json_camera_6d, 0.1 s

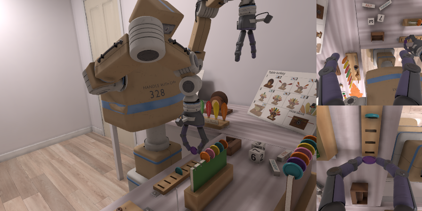R 131 157 754, 9 97 25, -69 -12 71, 27, tips 0 -22 146, 0 21 147. L 341 -191 797, 8 97 25, -71 23 -66, 126, tips 0 75 146, 0 -74 147. Base. Camera 424, -8 -97 -25
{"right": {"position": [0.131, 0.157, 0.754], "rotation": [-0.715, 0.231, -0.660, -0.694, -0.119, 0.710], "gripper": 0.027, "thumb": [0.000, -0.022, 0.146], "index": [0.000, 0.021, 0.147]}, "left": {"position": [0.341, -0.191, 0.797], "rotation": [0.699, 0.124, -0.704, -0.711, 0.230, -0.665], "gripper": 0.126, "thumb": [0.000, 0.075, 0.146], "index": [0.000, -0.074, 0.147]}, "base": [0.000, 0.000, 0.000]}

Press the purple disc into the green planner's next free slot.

{"right": {"position": [0.117, 0.116, 0.724], "rotation": [-0.715, 0.228, -0.660, -0.694, -0.122, 0.709], "gripper": 0.012, "thumb": [0.000, -0.015, 0.144], "index": [0.000, 0.012, 0.144]}, "left": {"position": [0.341, -0.191, 0.797], "rotation": [0.699, 0.124, -0.704, -0.711, 0.230, -0.665], "gripper": 0.126, "thumb": [0.000, 0.075, 0.146], "index": [0.000, -0.074, 0.147]}, "base": [0.000, 0.000, 0.000]}
